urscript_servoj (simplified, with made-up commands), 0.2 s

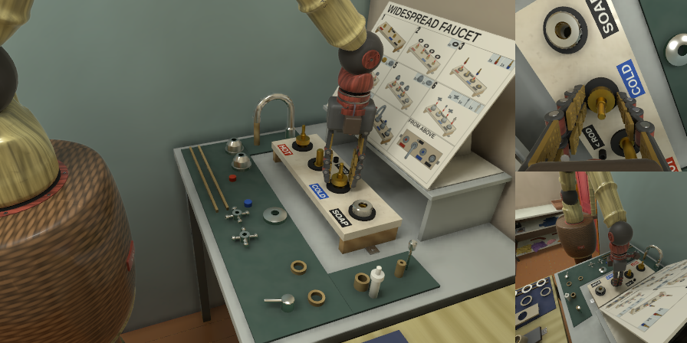R joints -12 32 31 75 2 43 111, 656 144 88, -3 2 -100, -98 18 3, 43. Torso joints 253. Camera 398 -597 599, 8 83 -55, 100 -10 -1
servoj([-0.2148, 0.5584, 0.5494, 1.3087, 0.0364, 0.7423, 1.9405])
rq_move(171)
set_torso([0.253])

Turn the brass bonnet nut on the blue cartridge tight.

servoj([-0.2153, 0.5580, 0.5506, 1.3061, 0.0351, 0.7466, 1.4936])
